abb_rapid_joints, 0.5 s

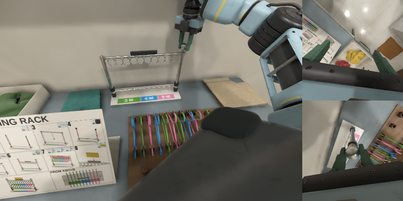R joints 140 59 -97 64 95 -104 -94, 553 -529 302, 0 0 -100, -99 -14 0, 32. L joints 48 124 12 106 132 -107 21, 314 443 461, 0 0 -100, 0 100 0, 110. Torso joints 375. Base. Head -37 47. Camera 189 -48 537, 54 -41 -73, -61 -80 0
T_ROB_R: MoveAbsJ [140.2,59.2,-97.3,64.0,94.7,-104.1,-93.6], vmax, fine, tool0;
T_ROB_R: g_MoveTo 31.8;
T_ROB_L: MoveAbsJ [47.6,124.3,11.6,106.0,132.2,-107.3,20.6], vmax, fine, tool0;
T_ROB_L: g_MoveTo 110.0;
Set_torso [375.4];
Set_base [0.0,0.0,0.0];
Set_head [-37.3,46.9];

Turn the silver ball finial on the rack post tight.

T_ROB_R: MoveAbsJ [141.0,59.0,-98.8,63.8,95.5,-103.9,-31.4], vmax, fine, tool0;
T_ROB_R: g_MoveTo 28.3;
